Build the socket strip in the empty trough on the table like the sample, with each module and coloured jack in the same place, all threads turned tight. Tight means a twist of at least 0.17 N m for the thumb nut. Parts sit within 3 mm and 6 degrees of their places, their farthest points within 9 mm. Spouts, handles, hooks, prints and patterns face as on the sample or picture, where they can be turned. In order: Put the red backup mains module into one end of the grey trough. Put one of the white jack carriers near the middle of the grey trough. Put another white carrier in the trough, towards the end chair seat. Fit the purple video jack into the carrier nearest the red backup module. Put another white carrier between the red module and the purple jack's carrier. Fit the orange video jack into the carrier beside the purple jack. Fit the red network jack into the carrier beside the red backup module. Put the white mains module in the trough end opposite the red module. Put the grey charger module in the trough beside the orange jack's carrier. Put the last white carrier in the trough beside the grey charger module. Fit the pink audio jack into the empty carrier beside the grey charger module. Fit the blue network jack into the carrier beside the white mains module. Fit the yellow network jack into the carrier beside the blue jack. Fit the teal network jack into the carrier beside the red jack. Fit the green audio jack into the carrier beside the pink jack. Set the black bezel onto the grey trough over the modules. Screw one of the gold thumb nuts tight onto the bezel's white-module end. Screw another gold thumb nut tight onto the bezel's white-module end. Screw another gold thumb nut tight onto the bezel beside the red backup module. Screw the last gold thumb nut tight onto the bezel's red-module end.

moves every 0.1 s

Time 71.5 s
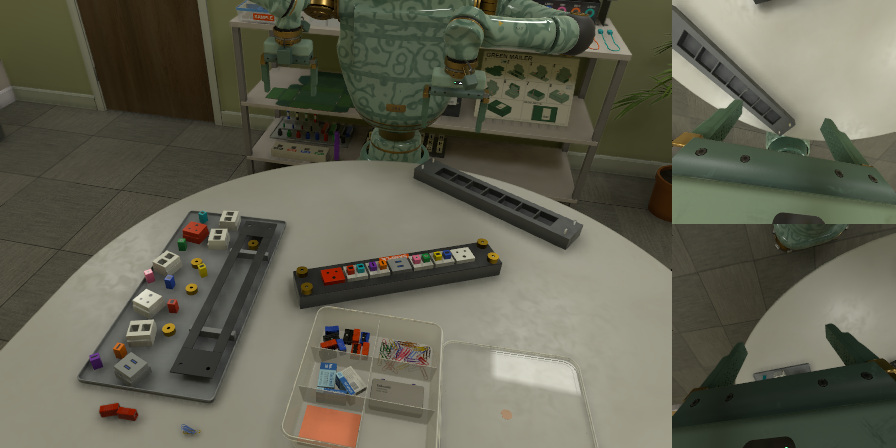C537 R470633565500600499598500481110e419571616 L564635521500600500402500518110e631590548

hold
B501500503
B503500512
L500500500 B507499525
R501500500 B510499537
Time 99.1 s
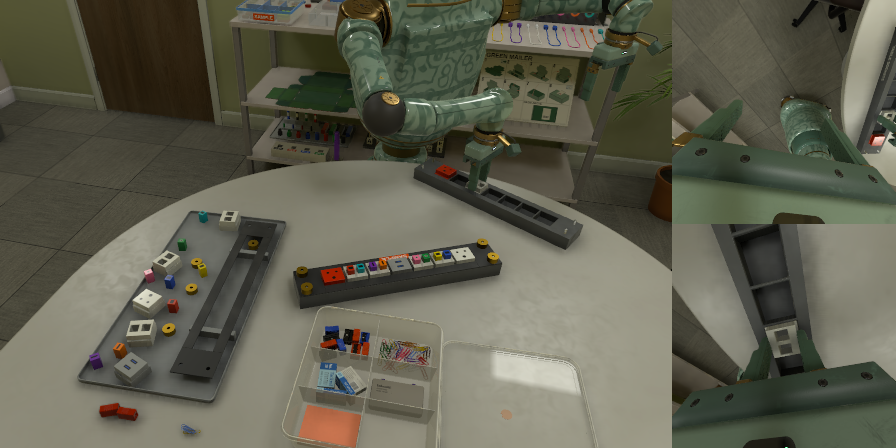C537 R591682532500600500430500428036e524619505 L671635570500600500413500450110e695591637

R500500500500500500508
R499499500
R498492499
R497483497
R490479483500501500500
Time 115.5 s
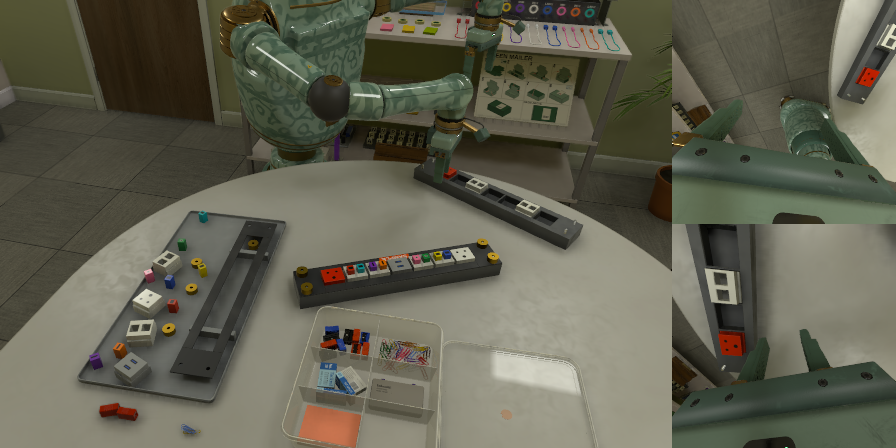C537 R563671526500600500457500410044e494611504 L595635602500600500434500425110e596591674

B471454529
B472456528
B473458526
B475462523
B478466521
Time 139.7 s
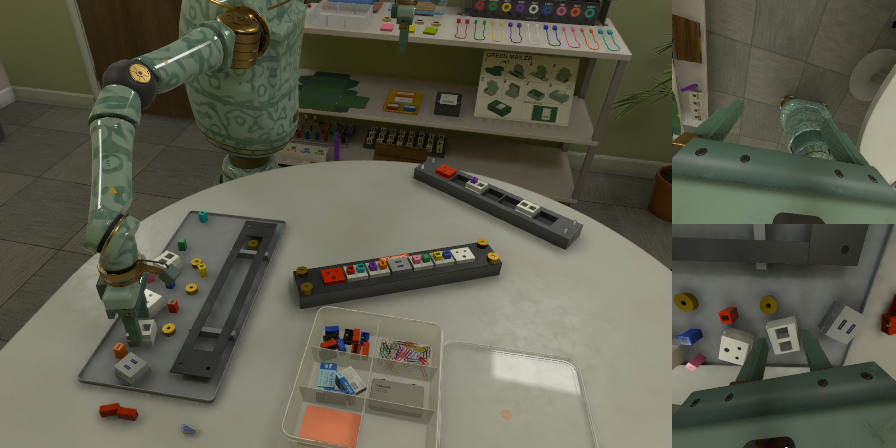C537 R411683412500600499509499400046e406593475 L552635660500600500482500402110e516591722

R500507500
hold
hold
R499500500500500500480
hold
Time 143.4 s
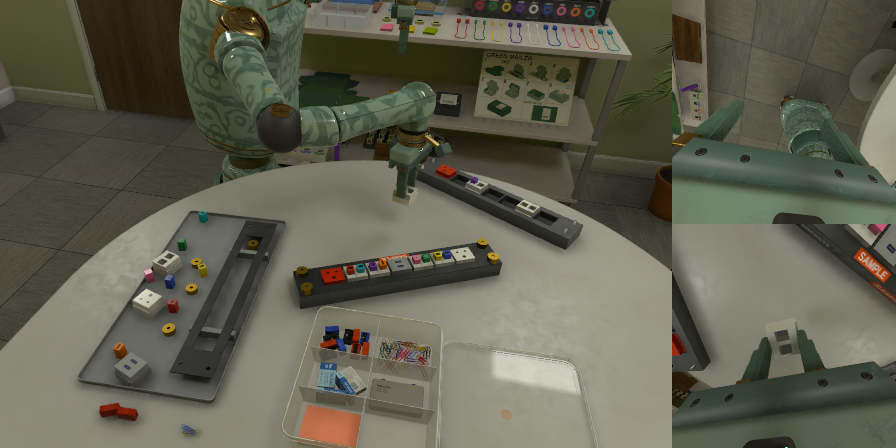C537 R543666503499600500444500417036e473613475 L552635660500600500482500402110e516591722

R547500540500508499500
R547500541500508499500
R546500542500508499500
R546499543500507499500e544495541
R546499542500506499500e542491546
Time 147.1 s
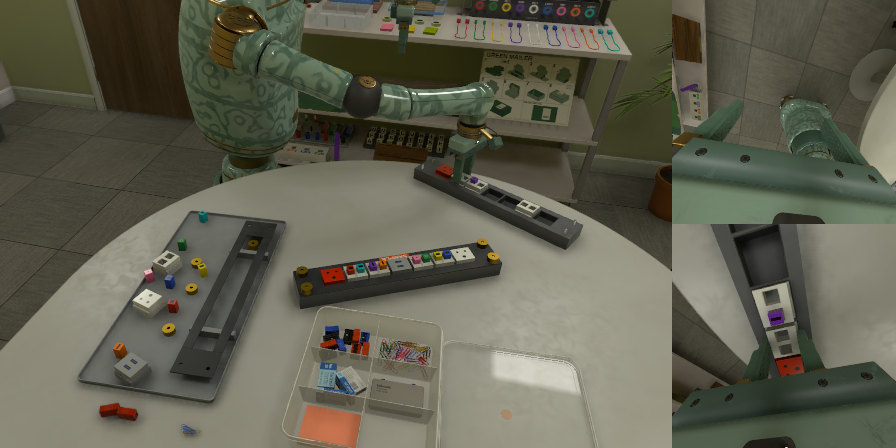C537 R582681541500600500430500429036e513618522 L552635660500600500482500402110e516591722

R499506500
R499502500
R499501500
hold
hold
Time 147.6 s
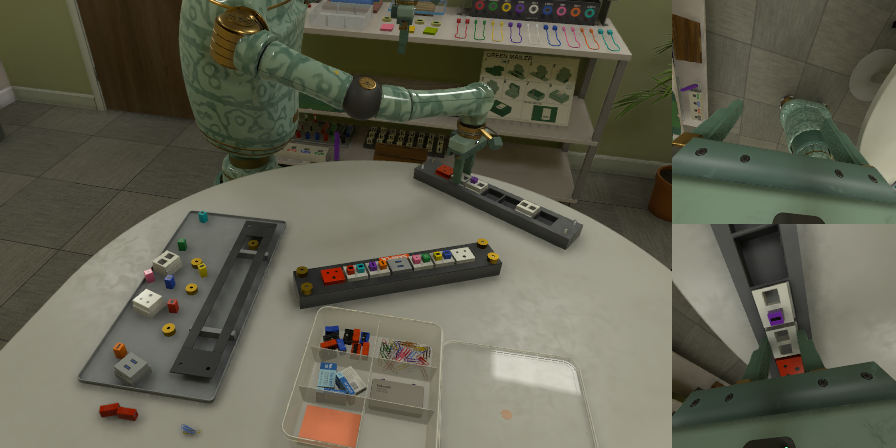C537 R582681541500600500430500429036e513618521 L552635660500600500482500402110e516591722

R500501501500499500510
R500501501500499500508
R499499500
R499492500
R500485500
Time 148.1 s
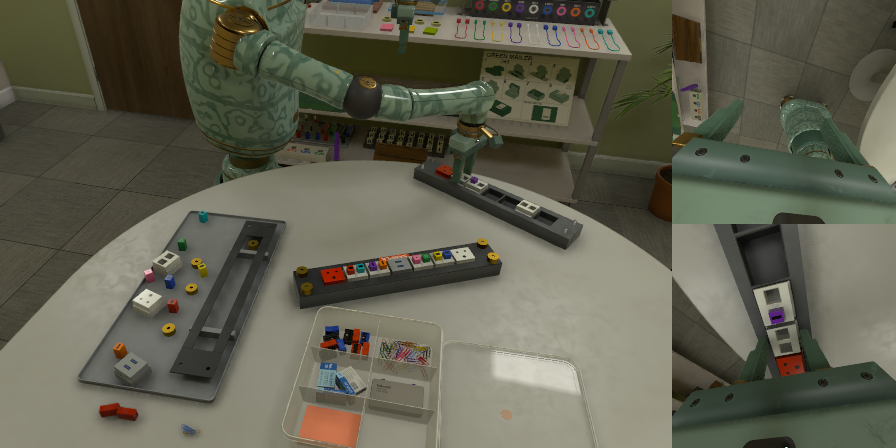C537 R582680542500600500431500428044e513617520 L552635660500600500482500402110e516591722

R500479500
R499476499
R499480499
R500486500
R500493501
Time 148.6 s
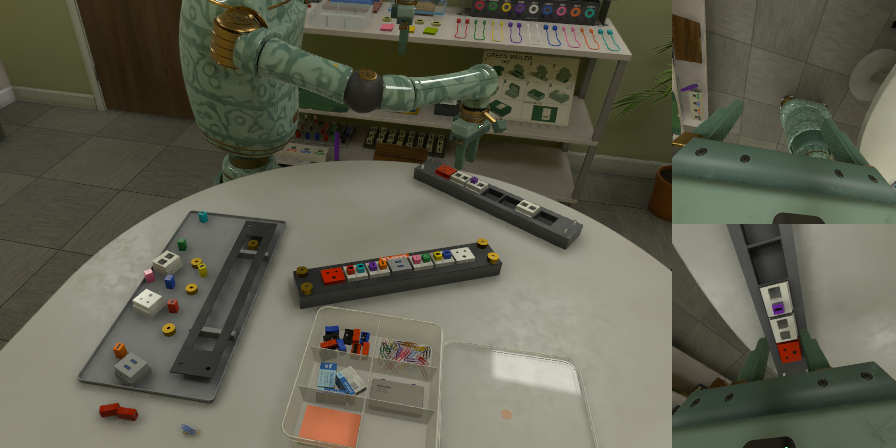C537 R583670541500600500431500428044e514612518 L552635660500600500482500402110e516591722

hold
R499499500
hold
B499500499
B495496489
B488490473
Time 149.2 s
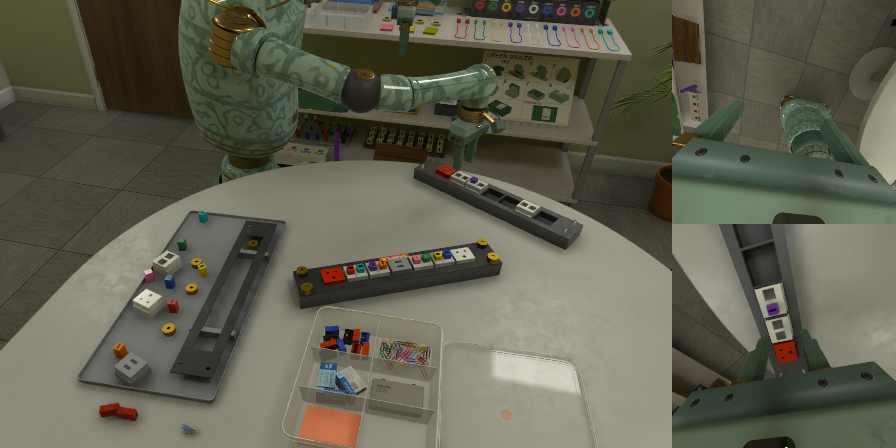C537 R580670538500600500429500429044e512612516 L552636657500600500480500402110e517591721

R498499498500501500500 B480484455
B474480444
B472479441
B475481446
B481485458
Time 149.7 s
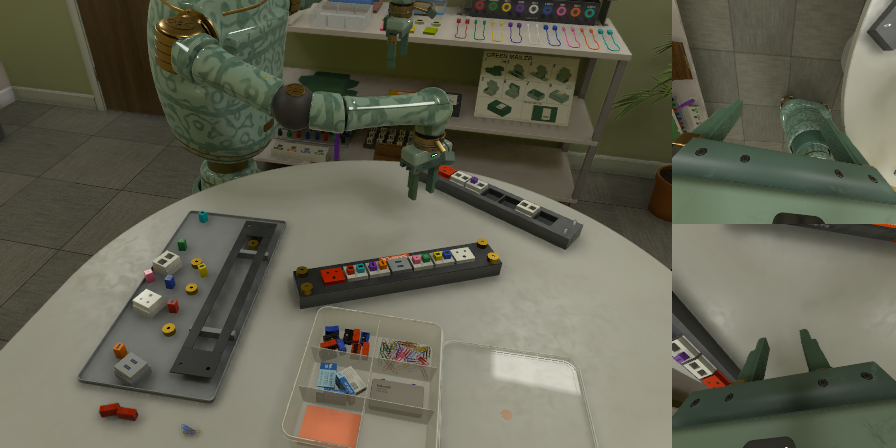C537 R547670503500600500416500446044e478612496 L543635625500600500461500408110e522591696

R501500501 B489491476
hold
hold
hold
hold
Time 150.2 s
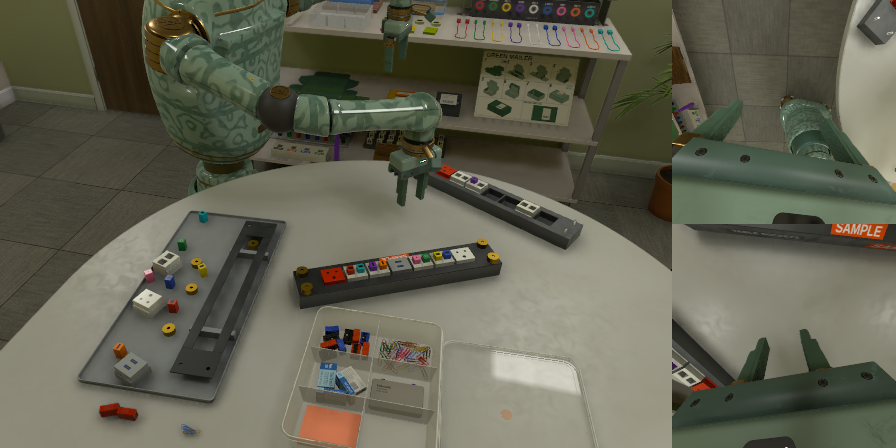C537 R543670499500600500415500448044e471612493 L542635621500600500458500409110e522591690

hold
R491500495500499500500
R480500487500498500500
R466501477500496500500
R456501470500494500480
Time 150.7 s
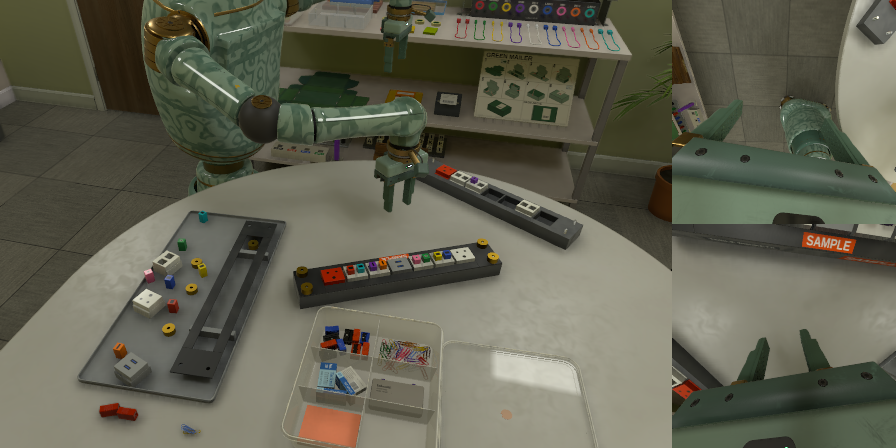C537 R532670492500600500417500444044e463613484 L542635621500600500458500409110e522591690

R449502466501493500500
R447501464501492500500
R446502463500491501500
R446501463500491501500
R445502463500491501500
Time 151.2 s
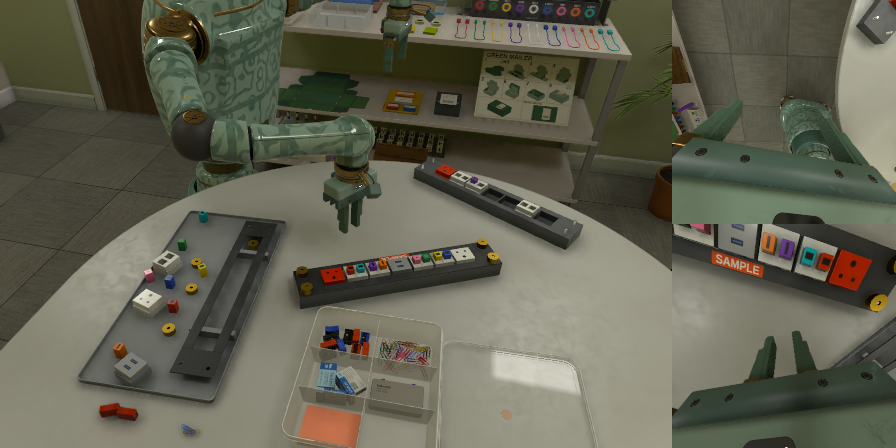C537 R505671472500600500427500432024e435612465 L542635621500600500458500409110e522591690

R445501463501490501500
R445501462501490501500
R447501463500491500500
R447501464500491500500
R446502464500491501500
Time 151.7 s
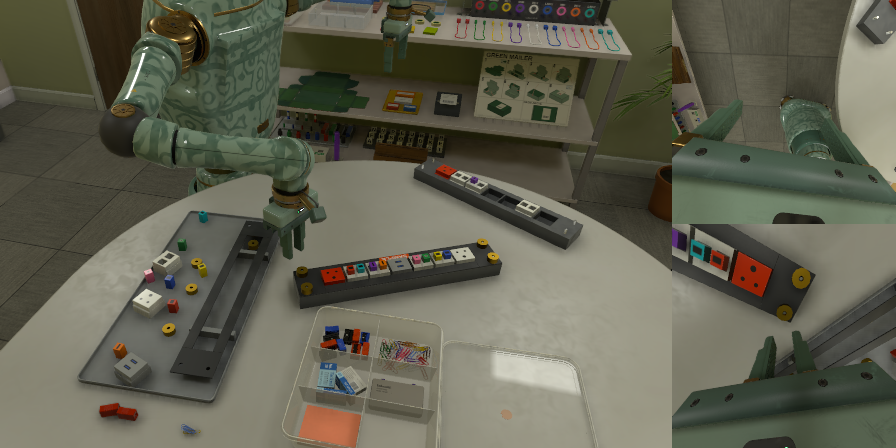C537 R476672452500600500440500420024e406607459 L542635621500600500458500409110e522591690

R446502463500491501500
R447501463500491500500
R447501464500491500500
R447501464500491500500
R447501464500491500500
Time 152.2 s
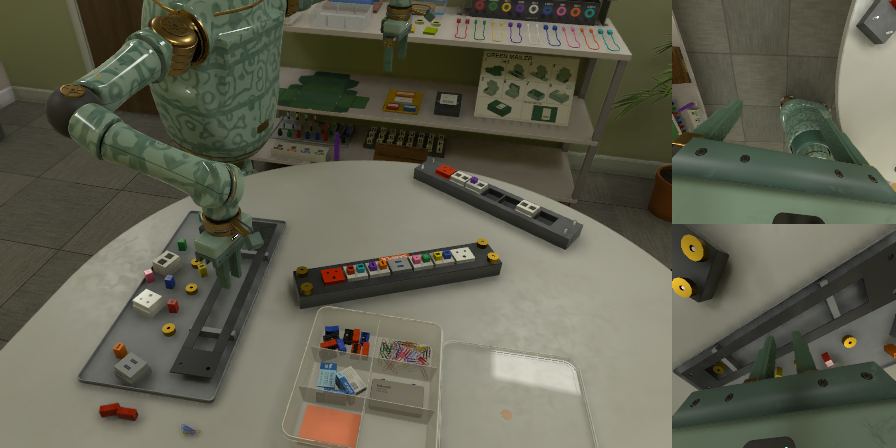C537 R447673432501600500455500411024e385599461 L542635621500600500458500409110e522591690

R447501463500491500500
R447501463500491501500
R447501464500491501500
R447501464500492500500
R448503464500493500500
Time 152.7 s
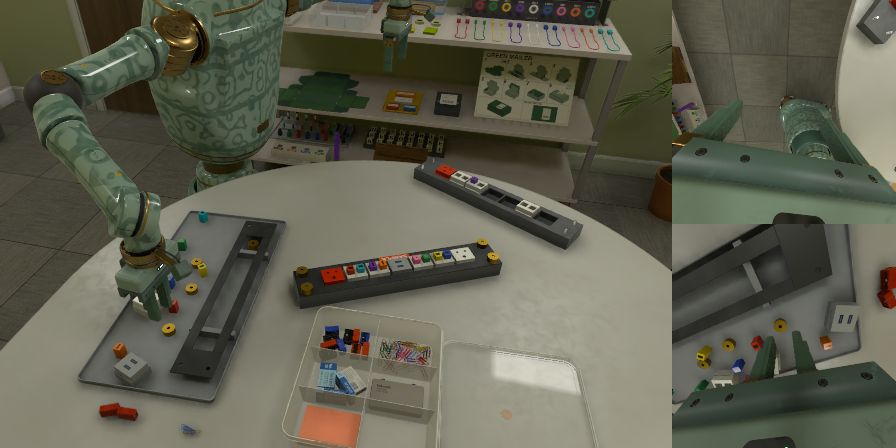C537 R418674412500600501469501405024e376594464 L542635621500600500458500409110e522591690

R453506468500495500500
R463511474499497500500
R477514484
R490515493
R497510499
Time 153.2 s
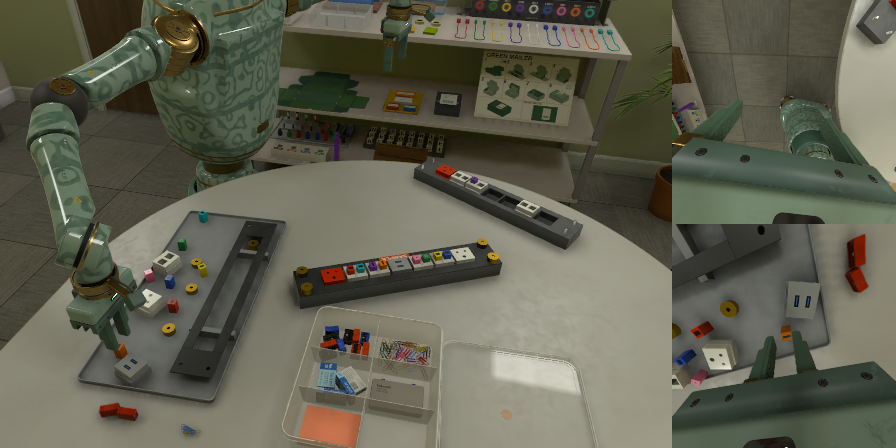C537 R404681402500600500473500404024e378597463 L542635621500600500458500409110e522591690

R499503500
hold
hold
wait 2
R501499501
hold
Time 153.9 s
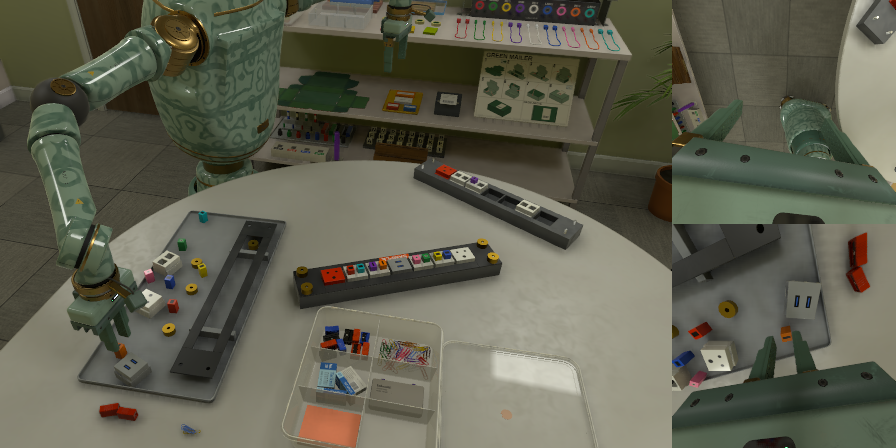C537 R405681402500600500473500404024e378597463 L542635621500600500458500409110e522591690

hold
R500500500
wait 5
R498501499
R497503498
R498508499501500501500
R499511500
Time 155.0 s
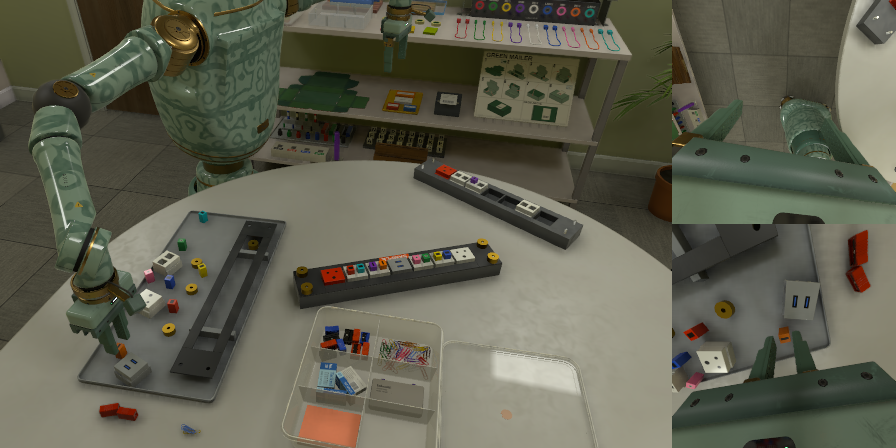C537 R404683402500600500473500404024e380598463 L542635621500600500458500409110e522591690

R499508500
hold
hold
R500499500499499500483
R500500500
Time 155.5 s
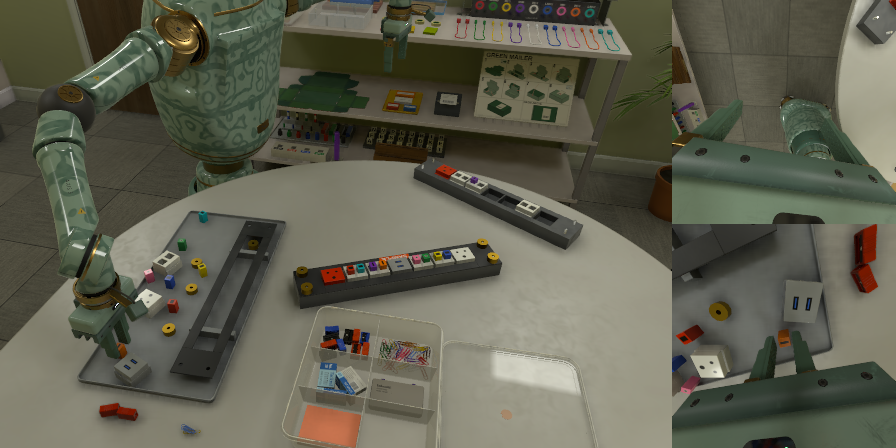C537 R404685401499600500473500404015e380599463 L542635621500600500458500409110e522591690

R500500501500500500500
hold
hold
hold
R500489500
R500477500500500499500
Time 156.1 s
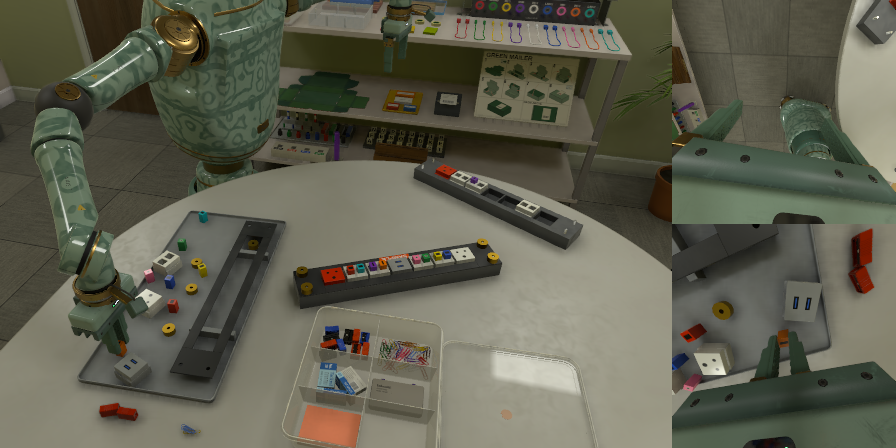C537 R404682401499600500473500404014e380598463 L542635621500600500458500409110e522591690

R499465500
R499460500
R500466500
R500477500
R500489500
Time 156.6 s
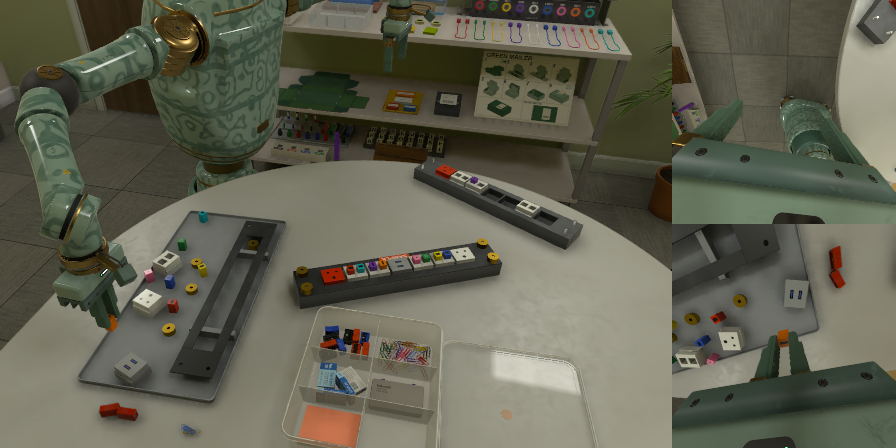C537 R404666401500600500473500404014e374593465 L542635621500600500458500409110e522591690

R500496500
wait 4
R499500500
hold
R499500501
hold
hold
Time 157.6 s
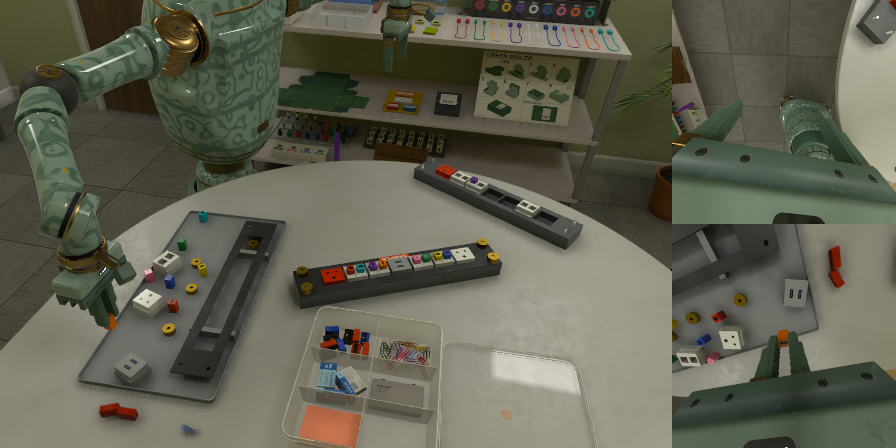C537 R404666402500600500473500404014e374592465 L542635621500600500458500409110e522591690

hold
B501501500
B504505500
B509510501
B513514501
B517518501
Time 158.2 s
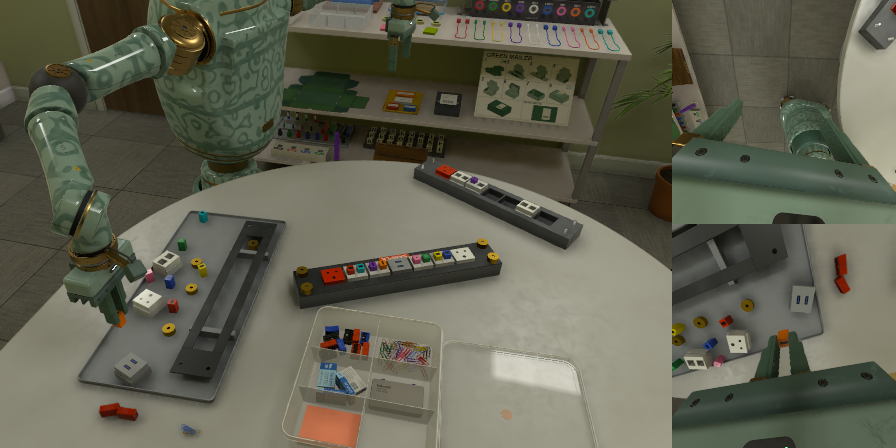C537 R409666404500600500474500404014e379592467 L547635623500600500459500409110e527591692

B521523501
B524526502
B526528502
B527530502
B528531501
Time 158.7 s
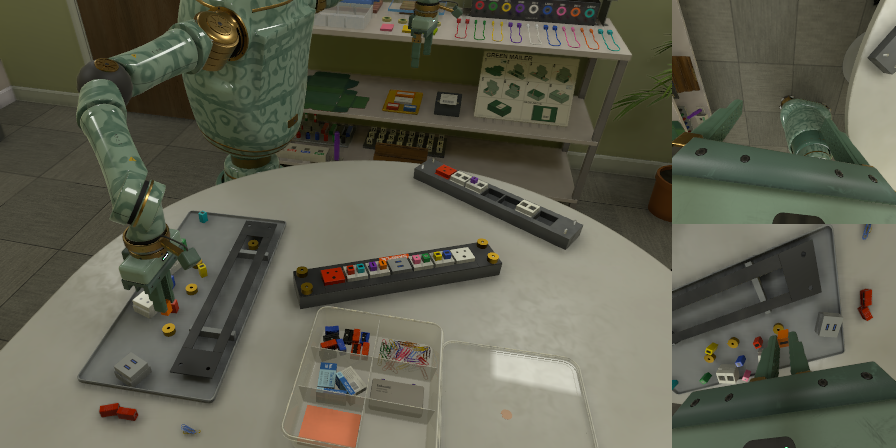C537 R428666411500600500474500403014e398592474 L564635631500600500459500409110e544591701

B528531502
B527530502
B526529502
B524526501
B521523501
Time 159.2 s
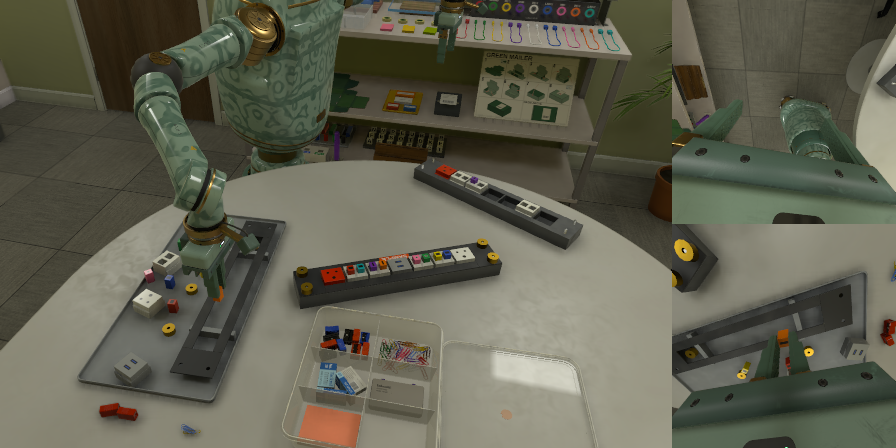C537 R448666420500600500475500403014e418592483 L584635641500600500460500408110e563591710

B517519501
B513514501
B509509501
B504505501
hold
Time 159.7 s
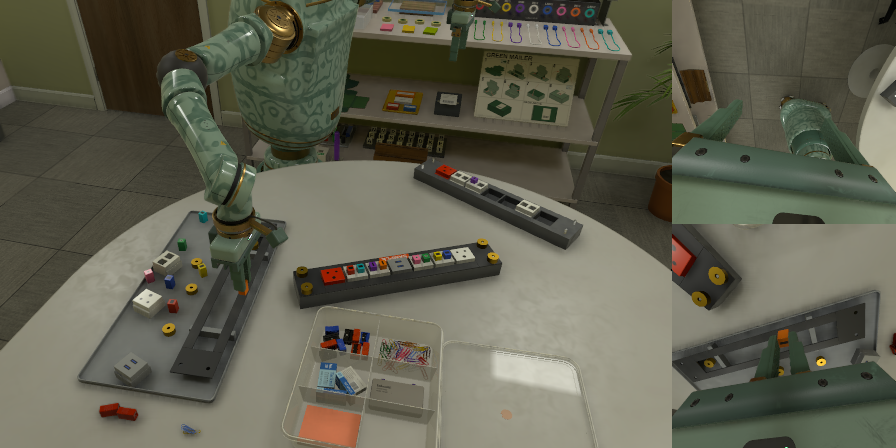C537 R458666423500600500475500403014e427592486 L592635645500600500460500408110e571591714

hold
hold
hold
hold
hold
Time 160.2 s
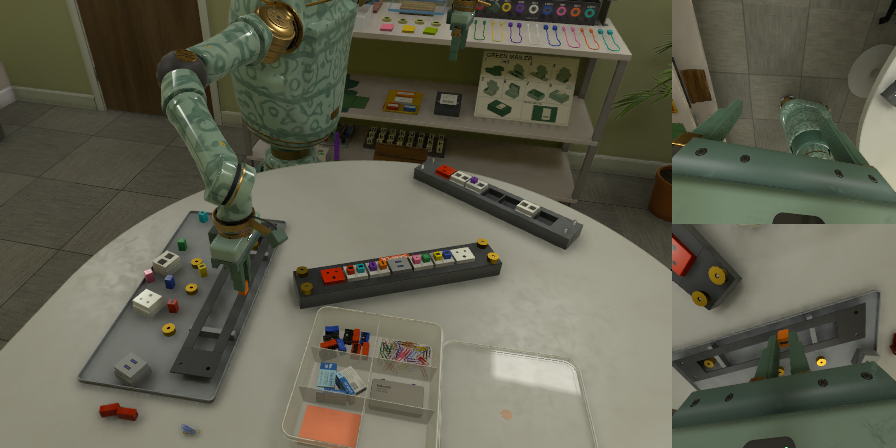C537 R457666423500600500475500403014e427592486 L592635645500600500460500408110e571591714

R507500506
R516500514500501500500
R528499523500503500500
R538499530500504500500
R544500535500504500500
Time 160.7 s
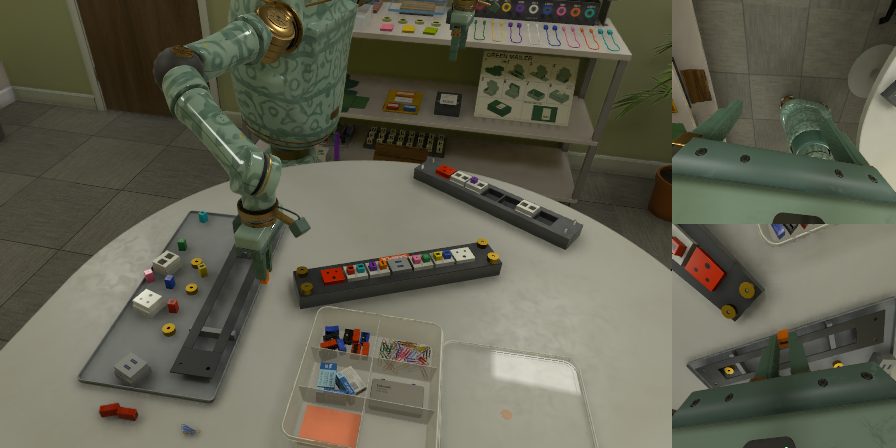C537 R466666430500600500472500404014e425591487 L592635645500600500460500408110e571591714

R546500537500505500500
R548500538500506499500
R548500538501506499500
R548500538501506500500
R548500538500506500500
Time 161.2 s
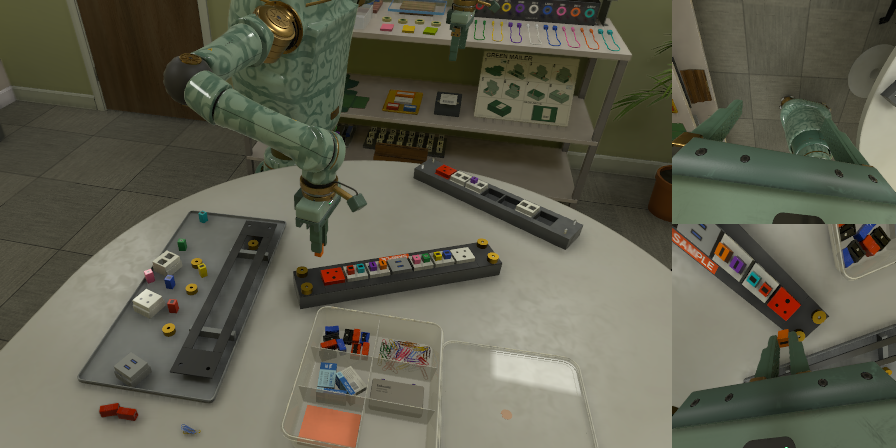C537 R494666453500600500462500408014e431595484 L592635645500600500460500408110e571591714

R548500538500506499500
R547500538500506499500
R547500538500506500500
R548500538500506500500e540516494
R548500537500506499500e542516497
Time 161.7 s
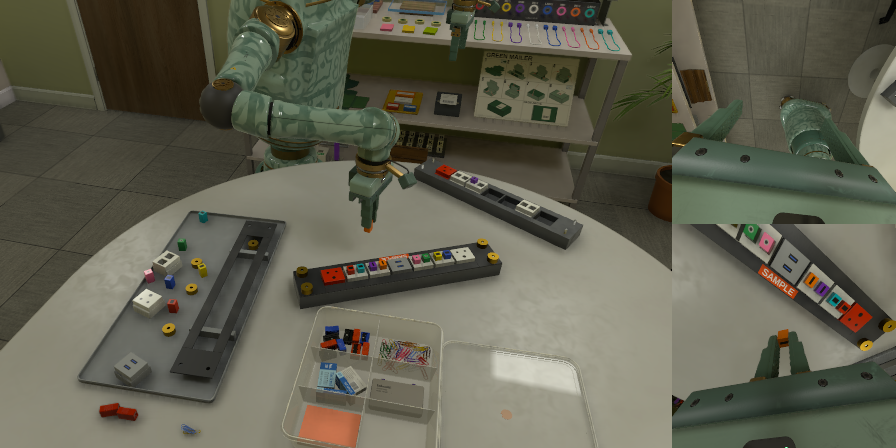C537 R520666473500600500452500413014e448605481 L592635645500600500460500408110e571591714

R548500537500506499500e545517500
R546501538500506500500e547514502
R548500538500506500500e551514506
R548499538500505499500e550513510
R547500538500505499500
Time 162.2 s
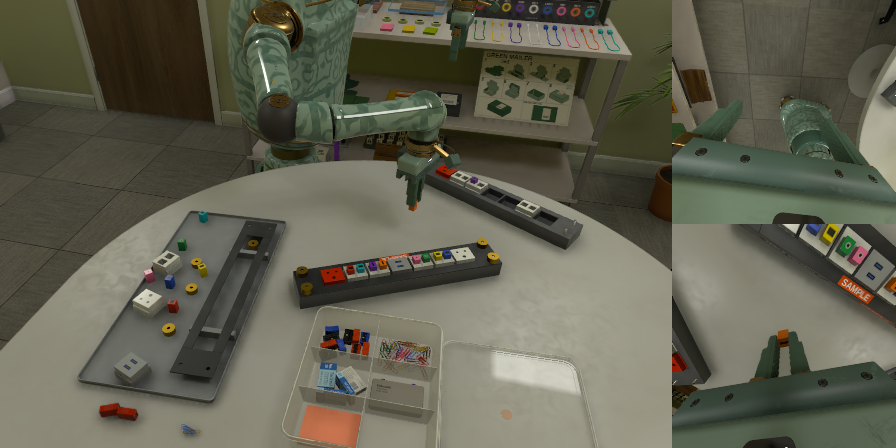C537 R546666494500600500442500418014e474612483 L592635645500600500460500408110e571591714

R547500537500506499500
R548500537500506500500
R548499538500506500500
R547500538500506499500
R547500538500505499500e547495531
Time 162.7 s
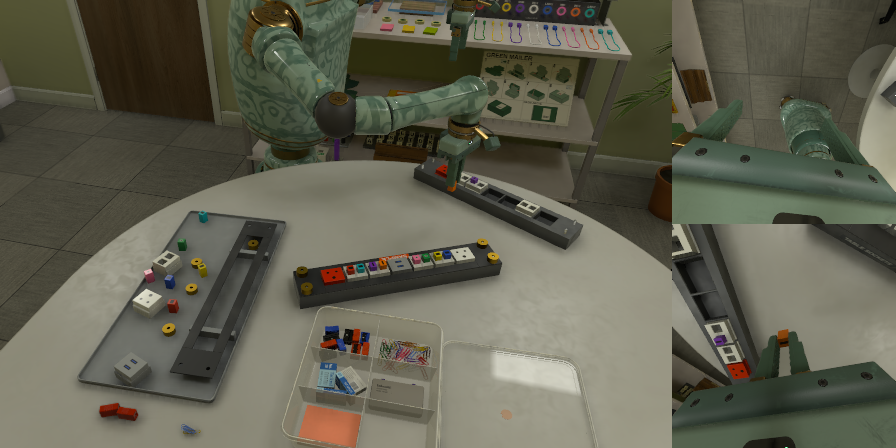C537 R572667514499600501433500425014e502615496 L592635645500600500460500408110e571591714

R546500537499504499500
R542500532
R534503526500501499500
R522507517e519497524
R511510509e509499513
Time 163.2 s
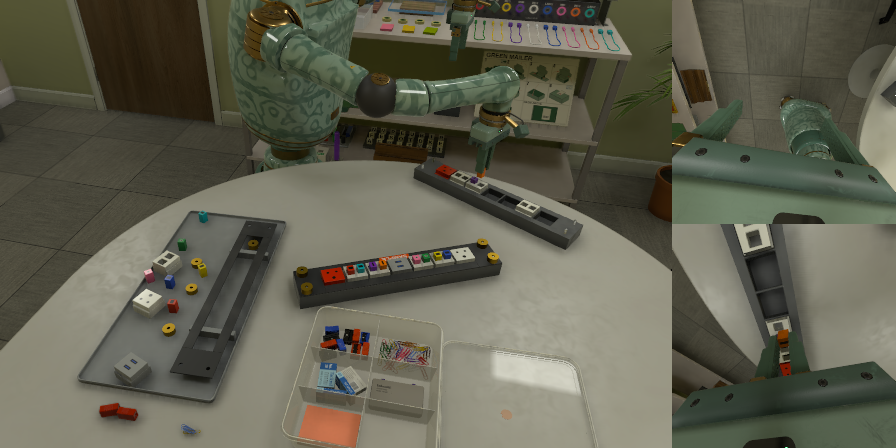C537 R592668530499600500430499428014e521612514 L592635645500600500460500408110e571591714

R504507502
hold
hold
hold
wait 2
R499499499
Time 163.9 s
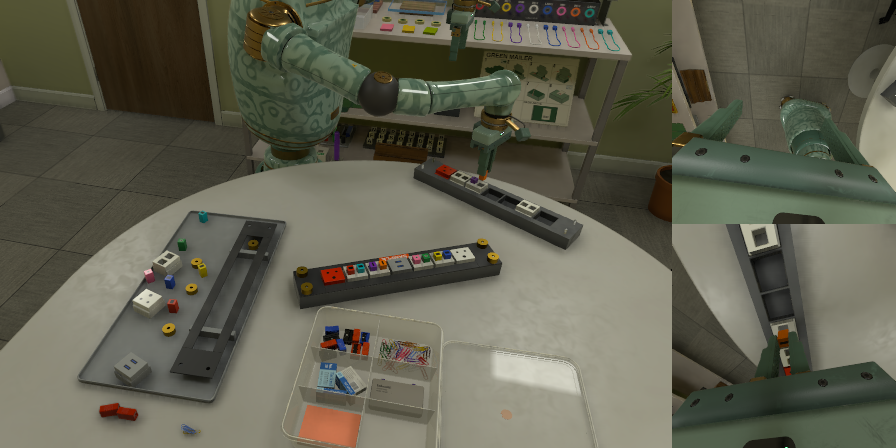C537 R593670531500600500430500428014e522613515 L592635645500600500460500408110e571591714

hold
hold
R499499500
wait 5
R500504502
R501509503500501500500
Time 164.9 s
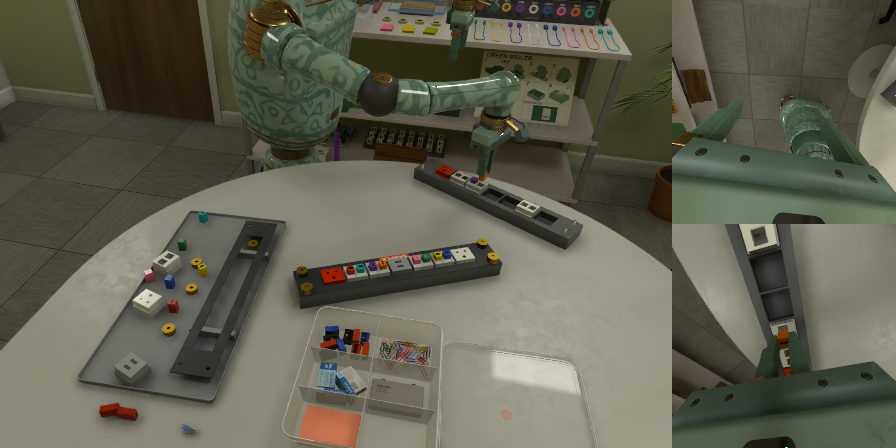C537 R593671531500600500430500428014e522613515 L592635645500600500460500408110e571591714

R501510502
R500508500
R499506500
R499505501
R499506501
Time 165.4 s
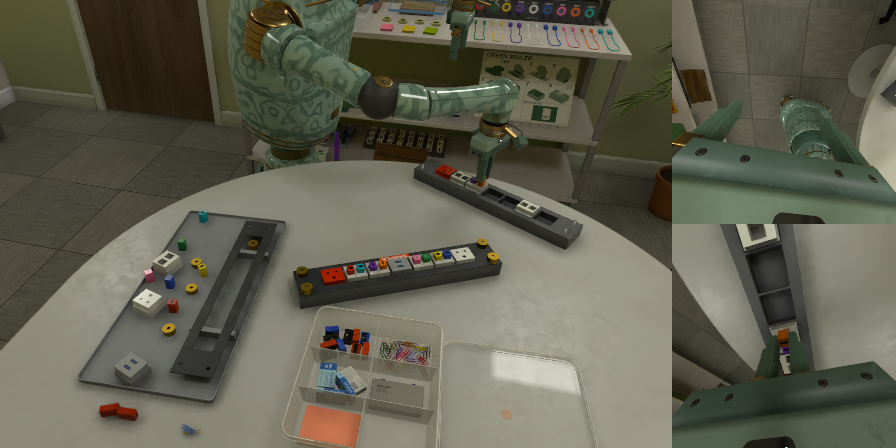C537 R593675531500600500430500429014e522615516 L592635645500600500460500408110e571591714

R500507500
R500508500
R499510500
R499513500
R499514500
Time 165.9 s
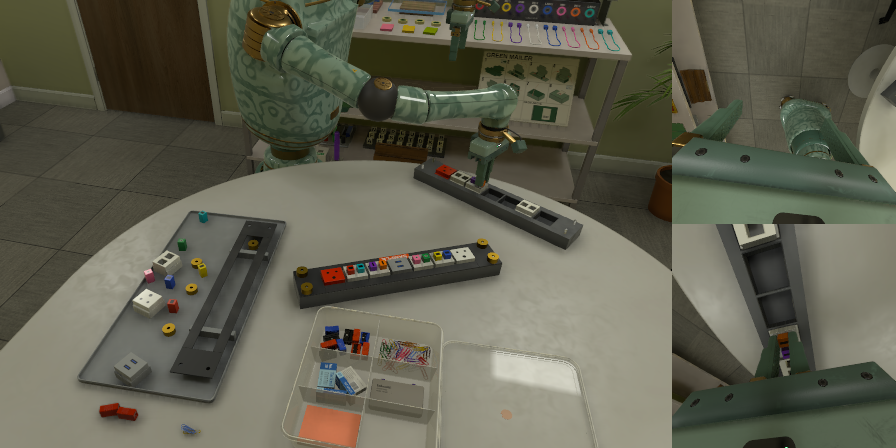C537 R593679531500600500430500429014e522617517 L592635645500600500460500408110e571591714

R500512500
hold
R499506500
R499502500
R499501501
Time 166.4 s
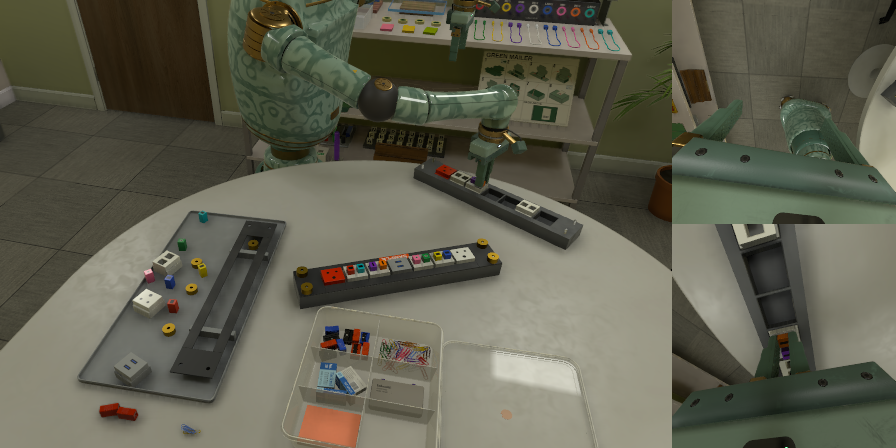C537 R593679531500600500430500429014e522617517 L592635645500600500460500408110e571592714

hold
hold
hold
R500500500
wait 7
R500500500500500500510
R500500500500500500508
hold
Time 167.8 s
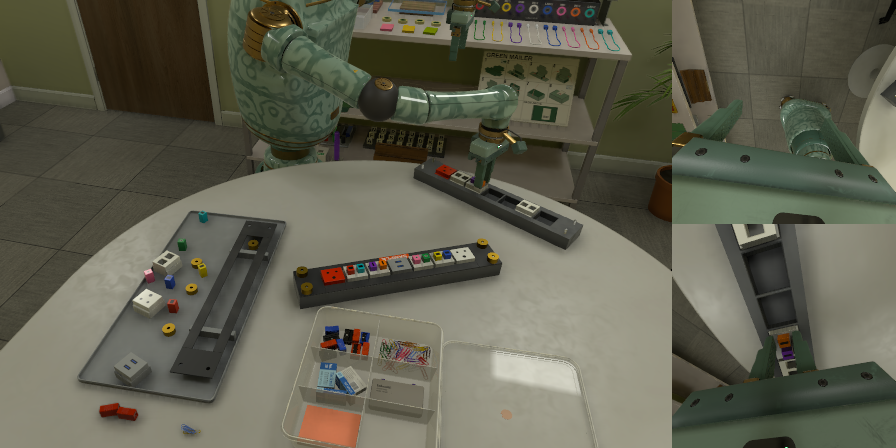C537 R593679531500600500430500429022e522617517 L592635645500600500460500408110e571591714

R499499500
R498497500
R497490498
R491483495
R475484484500501499500
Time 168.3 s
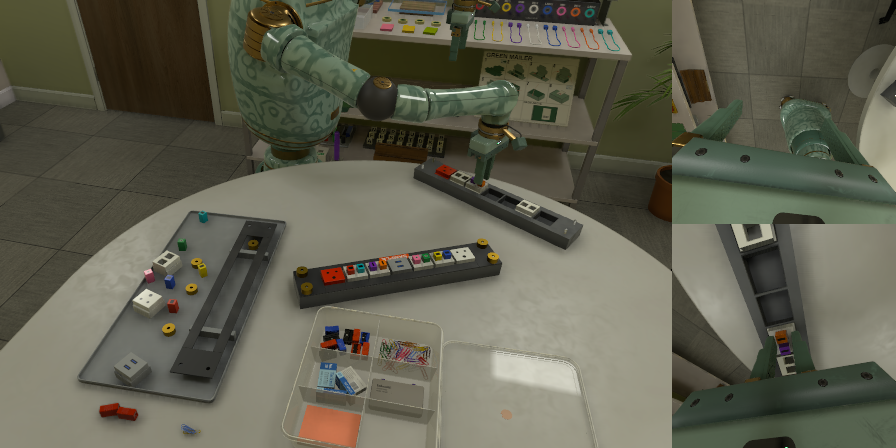C537 R592675530500600500430500429022e521615514 L592635645500600500460500408110e571591714

R459489473500503500500
R450495466500505500500
R447499465500506501500
R446500465501507501500
R445500465501509501500
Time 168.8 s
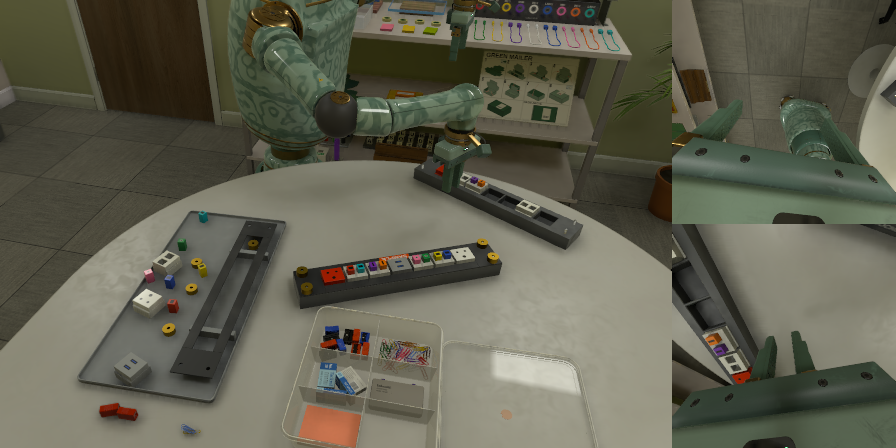C537 R567672513501600500424500436022e497615492 L592635645500600500460500408110e571591714

R445500465500510501500
R445500465500509501500
R445500466500509500500
R445500466500509500500
R444500466500509501500
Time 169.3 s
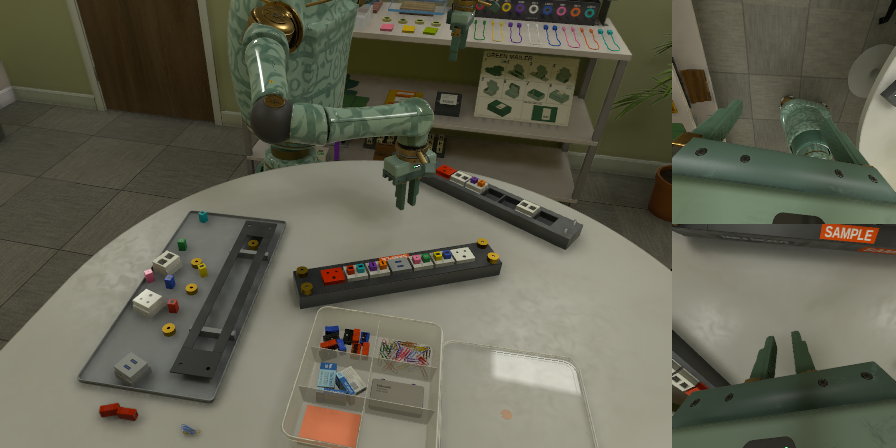C537 R537672494501600500414501450022e465611481 L592635645500600500460500408110e571591714

R445500466500509501500
R445500467500509501500
R445499468500509501500
R445499468500510500500
R445499468500510500500
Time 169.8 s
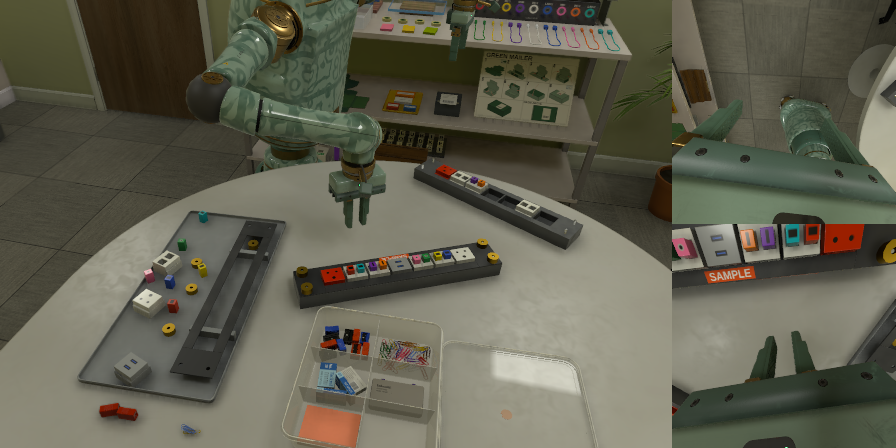C537 R508672476501600499406500465022e437600482 L592635645500600500460500408110e571591714

R445500468500509500500
R444500468500509500500
R444500469500509501500
R444499469500509501500
R444499470500509500500
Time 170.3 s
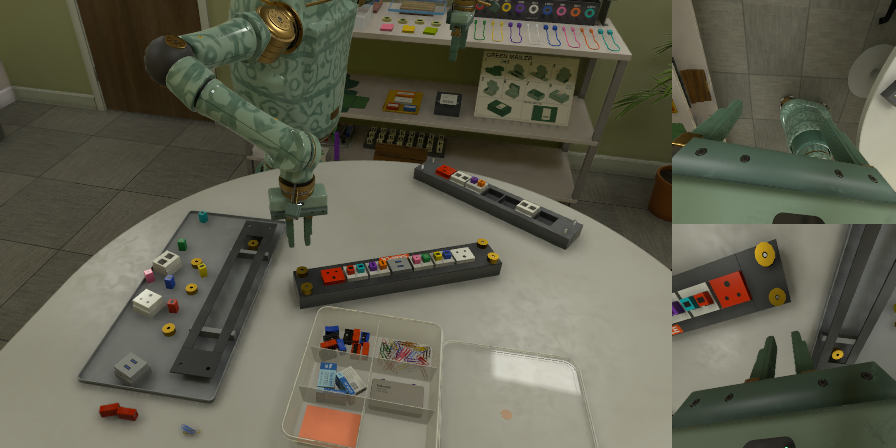C537 R478672459500600500402500482022e420586490 L592635645500600500460500408110e571591714

R444499470500509500500e482489513
R444500470500509500500e485494511
R444500471500509500500e489497508
R444499471500509501500
R444499471500508501500
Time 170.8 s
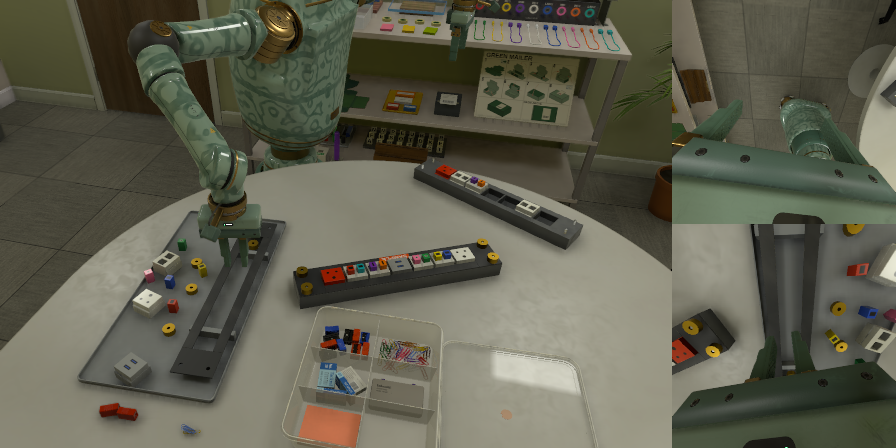C537 R448672443501600500400501499022e413582496 L592635645500600500460500408110e571592714

R443500471500507500500
R446503473499506500500
R455512477499504501500
R466519483500502501500
R482521491
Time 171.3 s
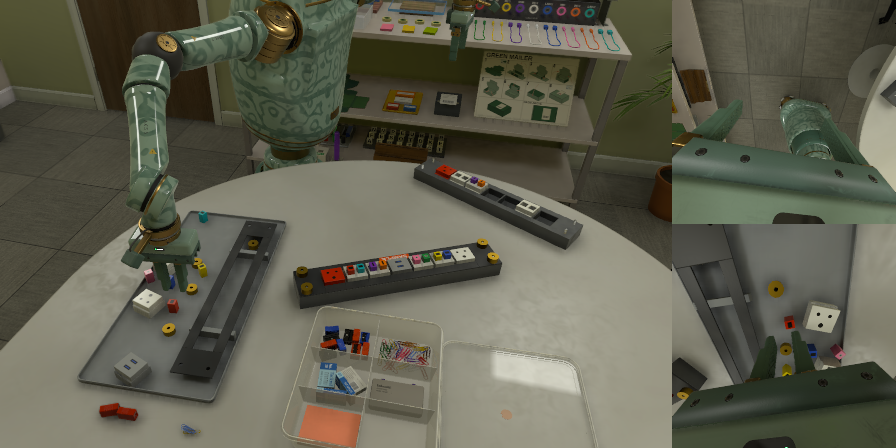C537 R422677430501600500400501508022e415587493 L592635645500600500460500408110e571591714

R494517497
R499509500
R500503500499501500500
hold
hold
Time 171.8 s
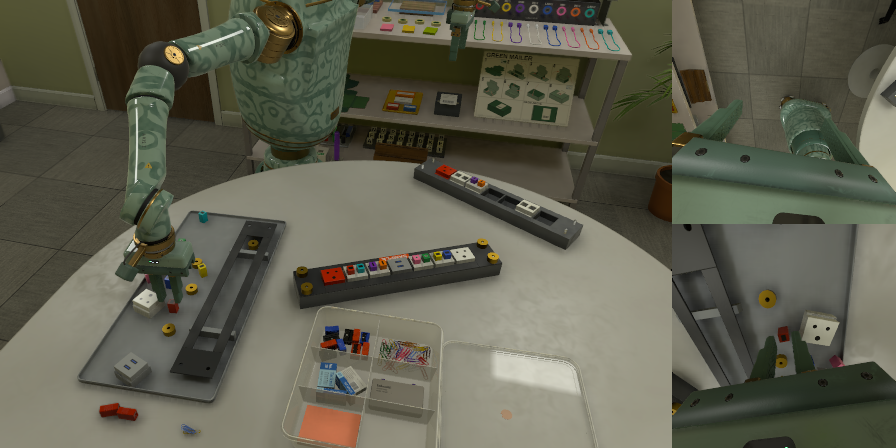C537 R420682429501600500400501509022e417590492 L592635645500600500460500408110e571591714

hold
hold
hold
R500500501
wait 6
R501501498
R501503497501501501500
